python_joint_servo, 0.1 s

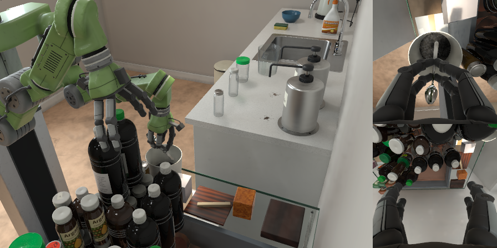R joints -2 74 53 10 108 161 20, 678 -184 426, 34 0 -94, 0 100 0, 126, tips 18 -74 147, 18 74 147, -18 74 147, -18 -74 147. L joints -11 24 83 5 69 -158 161, 568 100 133, -9 1 -100, -16 -99 0, 0, tips 18 4 147, 18 -8 146, -18 -9 147, -18 3 146. Torso joints 654. Camera 1072 -664 830, -39 74 -55, 90 44 -4
right.servo_j([-0.028, 1.294, 0.924, 0.181, 1.889, 2.802, 0.352])
right.gripper.move(0.126)
right.move_thumb(0.018, -0.074, 0.147)
right.move_index(0.018, 0.074, 0.147)
right.move_middle(-0.018, 0.074, 0.147)
right.move_ring(-0.018, -0.074, 0.147)
left.servo_j([-0.195, 0.411, 1.443, 0.093, 1.206, -2.757, 2.809])
left.gripper.move(0.000)
left.move_thumb(0.018, 0.004, 0.147)
left.move_index(0.018, -0.008, 0.146)
left.move_middle(-0.018, -0.009, 0.147)
left.move_ring(-0.018, 0.003, 0.146)
torso.move(0.654)

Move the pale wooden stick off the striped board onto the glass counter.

right.servo_j([-0.028, 1.295, 0.927, 0.178, 1.888, 2.803, 0.351])
left.servo_j([-0.194, 0.483, 1.345, 0.044, 1.199, -2.747, 2.800])
left.move_thumb(0.018, -0.001, 0.144)
left.move_index(0.018, -0.001, 0.143)
left.move_middle(-0.018, -0.002, 0.144)
left.move_ring(-0.018, -0.002, 0.144)
